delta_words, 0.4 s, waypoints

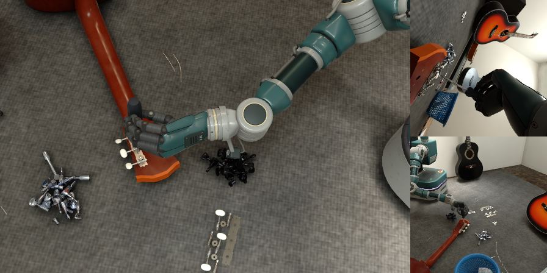R -64 840 462, -86 17 48, -50 -12 -86, 19, tips 4 29 123, 22 61 125, 4 63 126, -13 64 123, -27 63 109. Camera 1004, 7 88 46, 100 -8 0

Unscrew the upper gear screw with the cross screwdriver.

R left 5 down 1 near 5 tipaway 3 cw 36 tipright 6 close 16t505522494i499490496m500494498r500496499l500500500
